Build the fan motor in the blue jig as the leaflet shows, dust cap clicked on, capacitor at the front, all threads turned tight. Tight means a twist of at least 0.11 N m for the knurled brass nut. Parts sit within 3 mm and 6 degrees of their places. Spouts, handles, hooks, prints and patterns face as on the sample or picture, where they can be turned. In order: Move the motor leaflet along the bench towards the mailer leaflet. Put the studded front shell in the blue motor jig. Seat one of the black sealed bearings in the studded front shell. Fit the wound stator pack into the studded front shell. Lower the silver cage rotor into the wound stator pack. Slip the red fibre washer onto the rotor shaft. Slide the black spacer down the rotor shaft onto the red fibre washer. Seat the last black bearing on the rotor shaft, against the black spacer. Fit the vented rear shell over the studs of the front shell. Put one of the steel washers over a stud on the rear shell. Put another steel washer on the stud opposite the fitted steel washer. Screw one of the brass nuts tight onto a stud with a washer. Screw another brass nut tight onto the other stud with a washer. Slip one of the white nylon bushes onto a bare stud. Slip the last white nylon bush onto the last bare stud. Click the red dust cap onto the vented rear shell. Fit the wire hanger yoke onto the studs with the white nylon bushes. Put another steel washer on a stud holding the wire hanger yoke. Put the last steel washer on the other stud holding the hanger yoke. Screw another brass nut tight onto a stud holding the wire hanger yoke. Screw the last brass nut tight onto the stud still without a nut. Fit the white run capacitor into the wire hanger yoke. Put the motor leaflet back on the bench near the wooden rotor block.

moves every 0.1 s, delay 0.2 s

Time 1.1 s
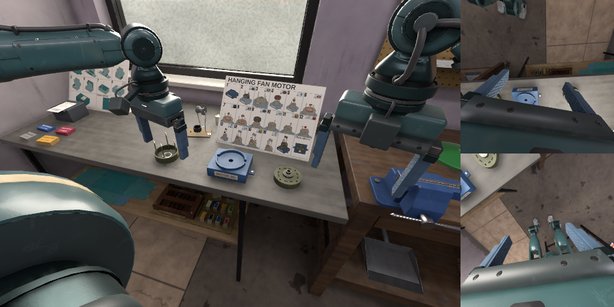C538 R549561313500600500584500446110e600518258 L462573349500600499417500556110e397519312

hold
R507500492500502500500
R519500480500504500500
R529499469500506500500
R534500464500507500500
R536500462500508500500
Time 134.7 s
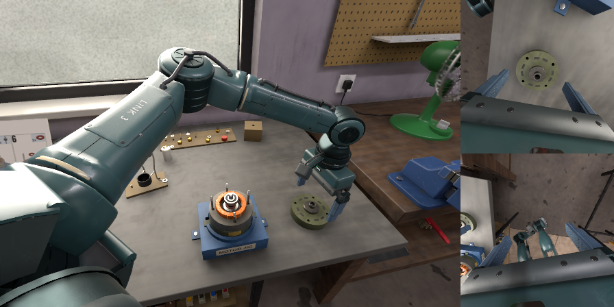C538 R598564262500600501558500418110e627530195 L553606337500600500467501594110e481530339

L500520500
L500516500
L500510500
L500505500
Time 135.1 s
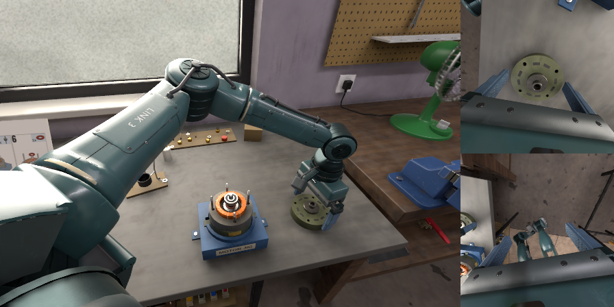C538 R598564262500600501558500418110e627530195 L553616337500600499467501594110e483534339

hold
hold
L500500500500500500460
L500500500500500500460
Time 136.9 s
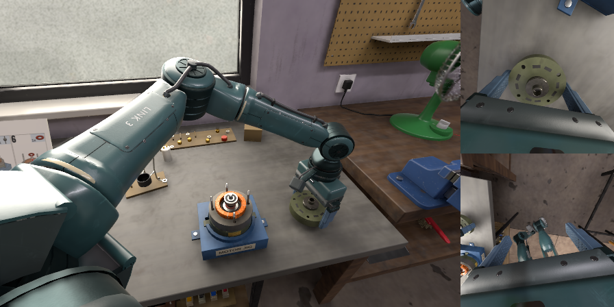C538 R598564262500600501558500418110e627530195 L551612337500600500464501593099e480532339

L467455493499489500500e463474500
L463458491500488500500e461474497
L460462491500486500500
L455470490500484501500
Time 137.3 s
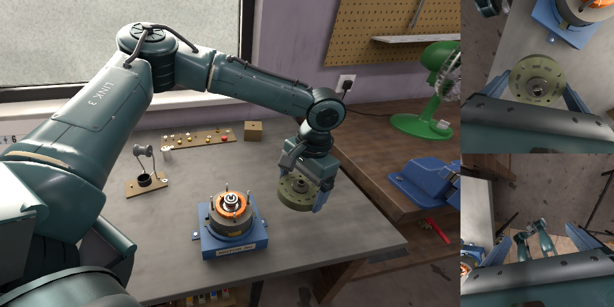C538 R598564262500600501558500418110e627530195 L539593334500600499451501587099e466520340

L450478489499483501500
L448488488499482501500
L447495489500481500500e447501489
L454503490500484500500
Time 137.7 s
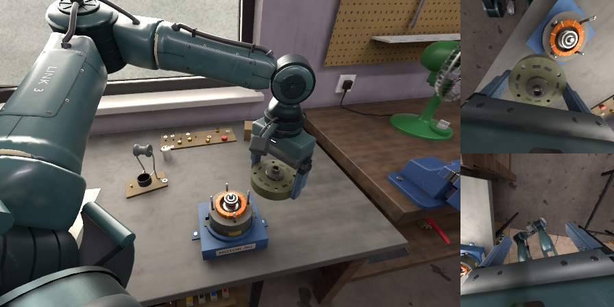C538 R598564262500600501558500418110e627530195 L520580330500600500433500575099e447513338

L465508492499488501500
L480508496499493501500
hold
hold
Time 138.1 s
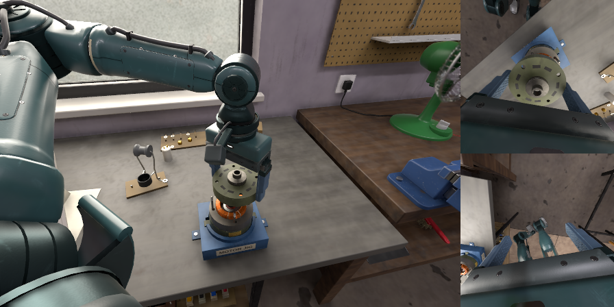C538 R598564262500600501558500418110e627530195 L502581326501600500418501558099e428515334

hold
L501504500
L501507499
L500508499501501500500
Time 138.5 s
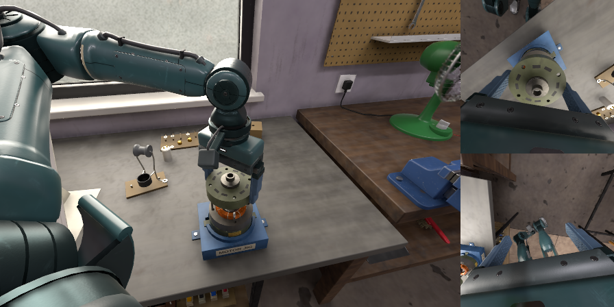C538 R598564262500600501558500418110e627530195 L500582325500600499417501556099e426516333

L500507500
L500508500500500500500
L500508500
L500508500
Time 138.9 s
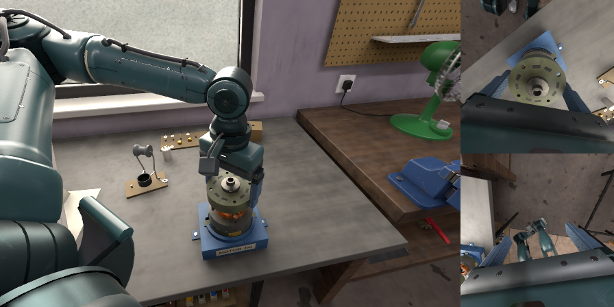C538 R598564262500600501558500418110e627530195 L500585325500600500417500556099e426517334

L500508500
hold
hold
hold
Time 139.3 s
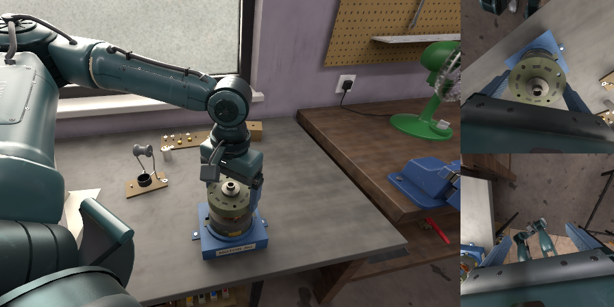C538 R598564262500600501558500418110e627530195 L500589325500600500417500556099e427519335

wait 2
L500504500
L500508500
L500510500
L500510500
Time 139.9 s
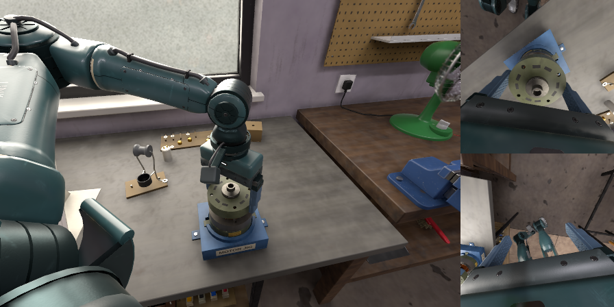C538 R598564262500600501558500418110e627530195 L500589325500600500417500556099e427519335

L500510500
L500510500e502500501
L499511500
L499515500
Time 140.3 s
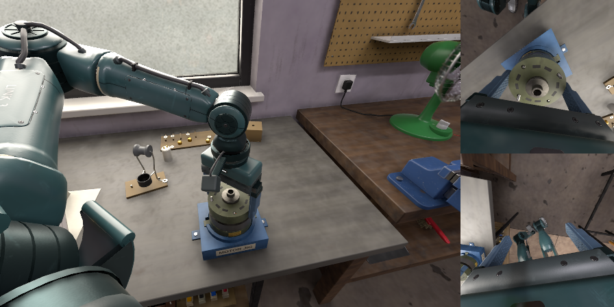C538 R598564262500600501558500418110e627530195 L500593325500600500417500556099e428521336

L499517499
L499516499
L499512500
hold
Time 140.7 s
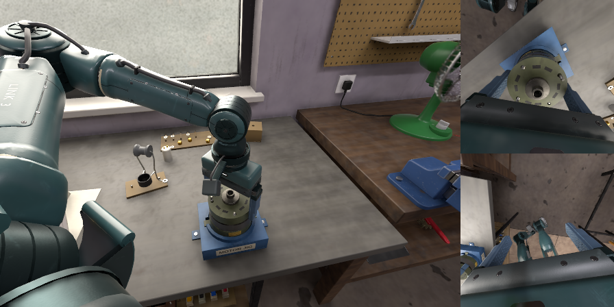C538 R598564262500600501558500418110e627530195 L500596326500600500417500556100e428521336

hold
hold
L499504499
L499501499499500500511
hold
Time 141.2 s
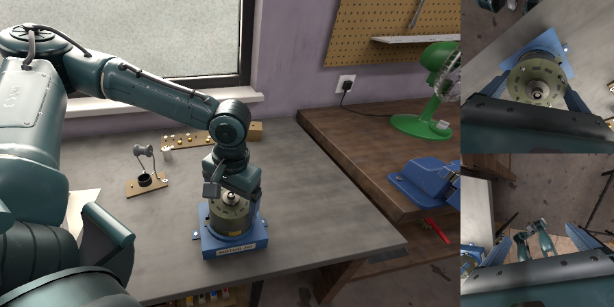C538 R598564262500600501558500418110e627530195 L500597326500600500417500556099e429521336

L500499500
hold
L500496501
L500482501
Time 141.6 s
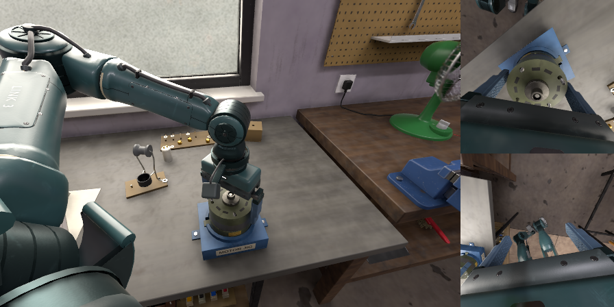C538 R598564262500600501558500418110e627530195 L500597325500600499417501556110e428522336

L499465503
L496459515
L491465529500499501460e486492491
L487481543500498501460
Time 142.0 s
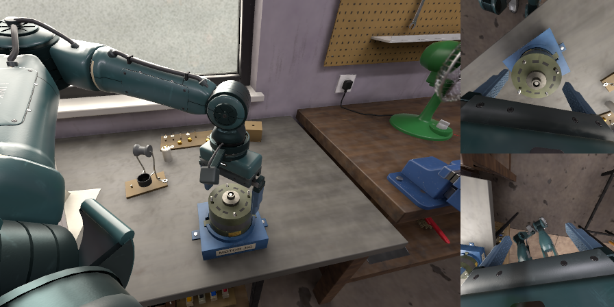C538 R598564262500600501558500418110e627530195 L500588327501600500417501556110e426519335

L484496550500497500460
L481507552500497500460
L478511553500497500460
L477514552501498500460e493509499
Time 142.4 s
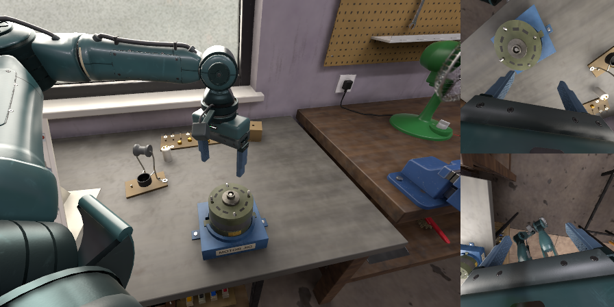C538 R598564262500600501558500418110e627530195 L494581344500600499415501553083e421519332

L476516549501498500460
L475517547501498500460
L473518547500497501468
L471517546501497501500
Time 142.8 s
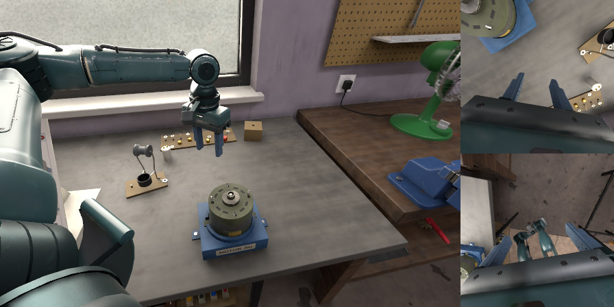C538 R598564262500600501558500418110e627530195 L484587366501600499414501551047e418524332

L469516545501497500500
L466517544
L465517541501498500500
L464518540501497500500
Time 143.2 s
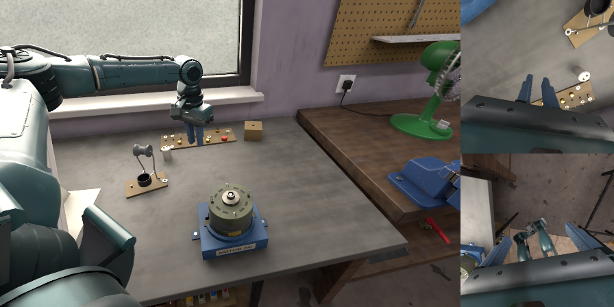C538 R598564262500600501558500418110e627530195 L472594385501600499412501547020e418528333

L464517539501497500500
L462518538500498500500
L462519535500498500500
L468521529501498500500
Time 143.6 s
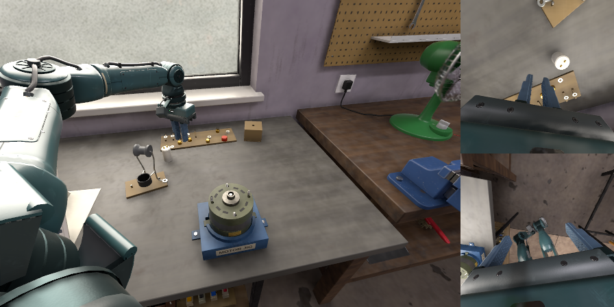C538 R598564262500600501558500418110e627530195 L456601401501600499410501544020e421533335

L476521522
L488514512501499501500
hold
L501500501
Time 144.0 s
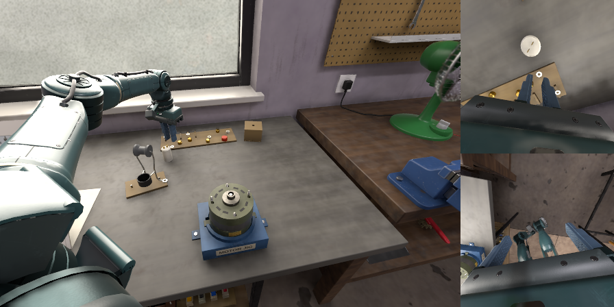C538 R598564262500600501558500418110e627530195 L444610412501600499409501542020e429540339

L500500500
hold
hold
L500508500
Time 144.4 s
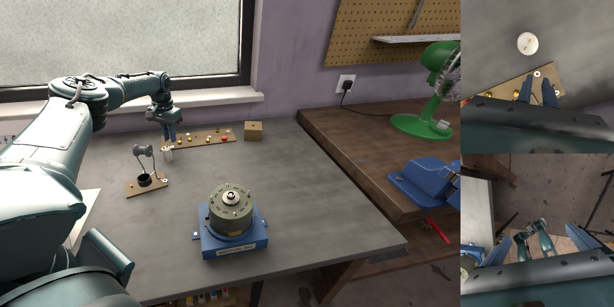C538 R598564262500600501558500418110e627530195 L444610413500600500409501541020e431541340

L500516500
L501519500
L500515500
L500509500
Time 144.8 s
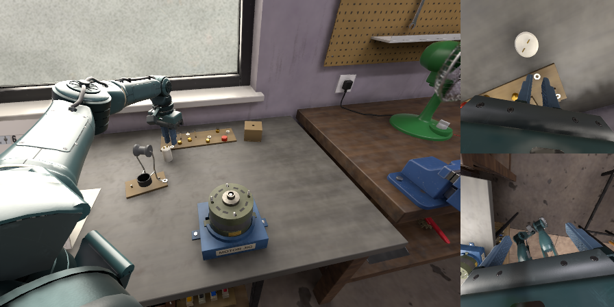C538 R598564262500600501558500418110e627530195 L444614413500600500409500541020e431543340

L500504500
hold
L501501500500500500491
hold
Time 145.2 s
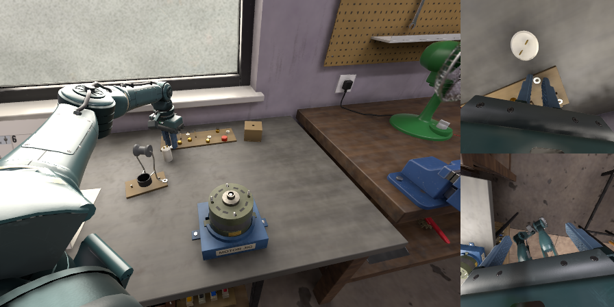C538 R598564262500600501558500418110e627530195 L444617413500600500409500541020e432545340

hold
hold
hold
hold
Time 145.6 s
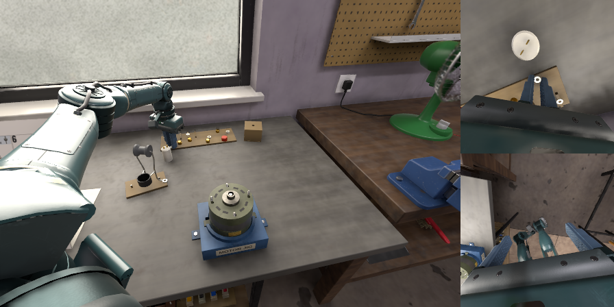C538 R598564262500600501558500418110e627530195 L444617413500600500409500541014e432545341

L503487498e494489499
L509472494e489478496
L520466485
L531470476500499500500
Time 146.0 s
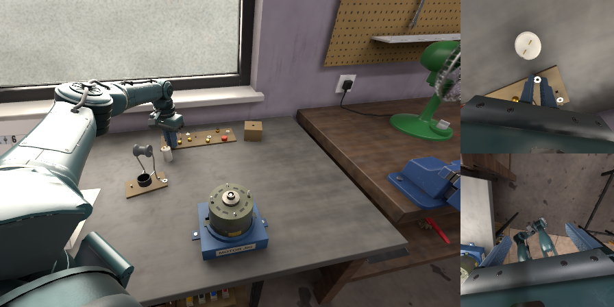C538 R598564262500600501558500418110e627530195 L445614412500600500409500541014e432544340

L537475470
L538480467499498500500
L538483464
L538484463500498499500e491489494
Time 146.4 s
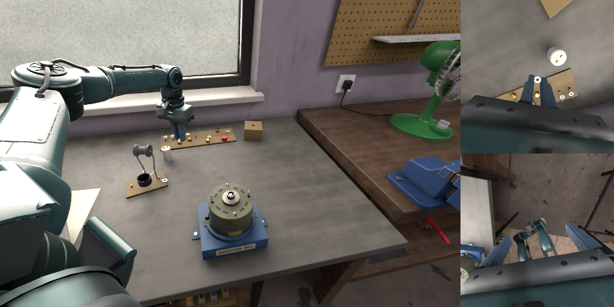C538 R598564262500600501558500418110e627530195 L458602402500600500409500540014e424534337

L537485461e493490495
L534486460499499500500e497492497
L533487458499499500500e499492498
L531486457499498500500e500491498
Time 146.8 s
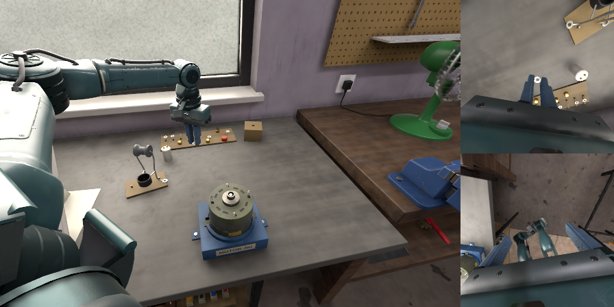C538 R598564262500600501558500418110e627530195 L473596386501600500408500538014e420530334

L528486455e500492498
L526486454499498500500e501493499
L524486453e501492499
L522487451e502491499
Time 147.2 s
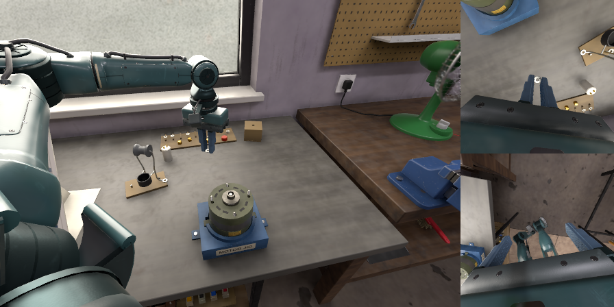C538 R598564262500600501558500418110e627530195 L485589368500600500407500536014e419527333

L519487451499499500500e503490499
L517488451499498500500
L514494456
L511501466500499500500
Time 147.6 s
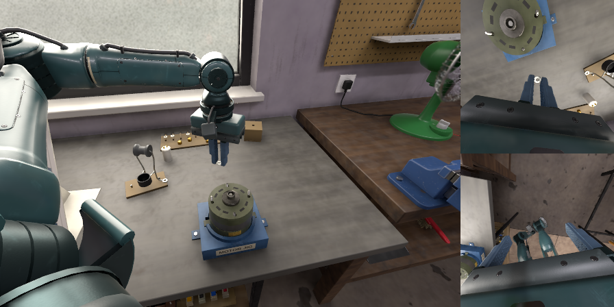C538 R598564262500600501558500418110e627530195 L494584347500600500406500534014e420523333

L507503480
hold
hold
hold
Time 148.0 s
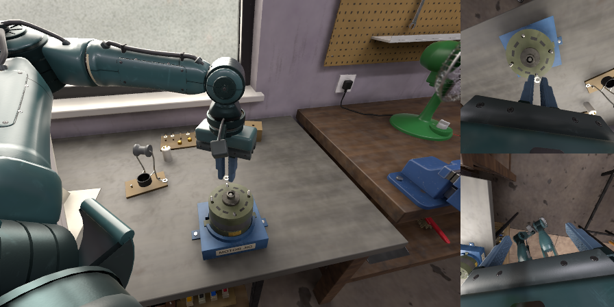C538 R598564262500600501558500418110e627530195 L498584335499600500406499533014e423521334

L500506502
L501512503
L501513502
L500510501
